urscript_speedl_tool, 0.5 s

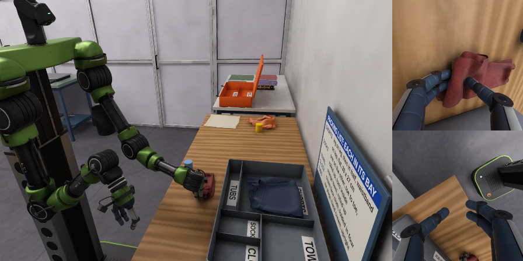R -269 657 666, 0 100 0, -79 0 62, 30, tips 0 -24 145, 12 23 147, -12 23 146. L -14 825 1028, 7 92 38, 17 -39 90, 26, tips 0 22 145, 12 -19 147, -12 -22 147. Base. Camera 849, -2 42 91, 100 5 0

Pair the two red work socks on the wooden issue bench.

speedl(in_tool([0.000, 0.000, 0.000, 0.00, 0.00, 0.00]), a=5) # right
rq_move(194) # right
set_thumb([0.000, 0.000, 0.000]) # right
set_index([0.000, 0.000, 0.000]) # right
set_middle([0.000, 0.000, 0.000]) # right
speedl(in_tool([0.000, 0.010, 0.006, -0.11, 0.00, 0.00]), a=5) # left
rq_move(240) # left
set_thumb([0.000, -0.013, 0.000]) # left
set_index([0.000, 0.018, 0.001]) # left
set_middle([0.000, 0.015, 0.000]) # left
set_base([0.000, 0.000, 0.000])
